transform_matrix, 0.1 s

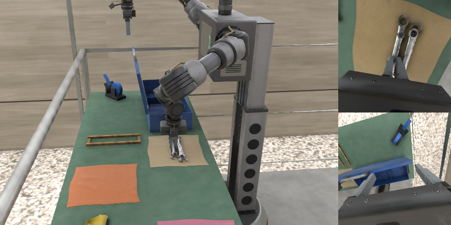R 498 -353 418, 0 0 -100, 0 -100 0, 110. L 323 264 23, 0 -14 -99, -100 4 0, 10. Base. Camera 497 1580 786, -11 -90 -41, -99 12 0
right matrix: 1.000 0.000 0.000 0.498 0.000 -1.000 0.000 -0.353 0.000 0.000 -1.000 0.418; gripper: 0.110
left matrix: -0.042 -0.999 -0.003 0.323 -0.990 0.042 -0.138 0.264 0.138 -0.002 -0.990 0.023; gripper: 0.010
base: 0.000 0.000 0.000

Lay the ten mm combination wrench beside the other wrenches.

left matrix: -0.041 -0.999 -0.003 0.324 -0.990 0.041 -0.138 0.264 0.138 -0.003 -0.990 0.024; gripper: 0.007
